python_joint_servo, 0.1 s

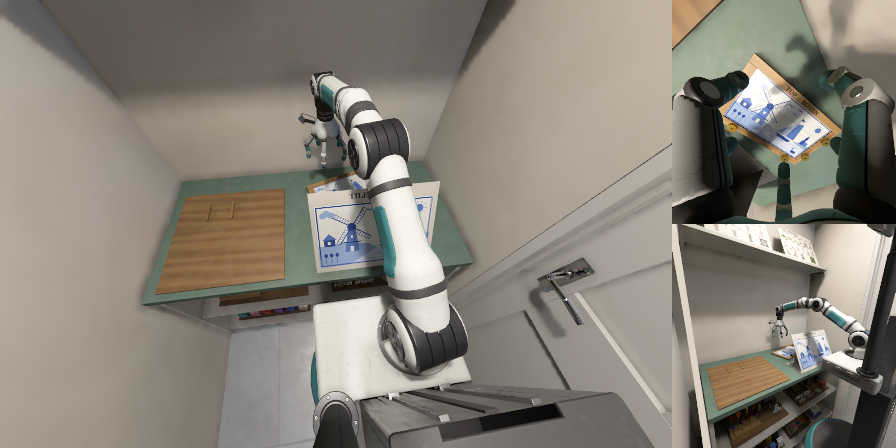R joints -9 51 53 0 76 95, 756 114 189, 0 0 -100, 7 -100 0, 130, tips 0 -72 147, 69 -23 147, 43 59 147, -43 59 147, -69 -23 147. Torso joints 644. Base. Head -8 56. Camera 14 178 778, 55 -8 -83, -13 -99 0
arm.servo_j([-0.161, 0.895, 0.917, -0.001, 1.325, 1.658])
arm.gripper.move(0.130)
arm.move_thumb(0.000, -0.072, 0.147)
arm.move_index(0.069, -0.023, 0.147)
arm.move_middle(0.043, 0.059, 0.147)
arm.move_ring(-0.043, 0.059, 0.147)
arm.move_little(-0.069, -0.023, 0.147)
torso.move(0.644)
base.move(0.000, 0.000, 0.000)
head.move(-0.135, 0.977)

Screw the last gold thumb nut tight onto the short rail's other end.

finish()
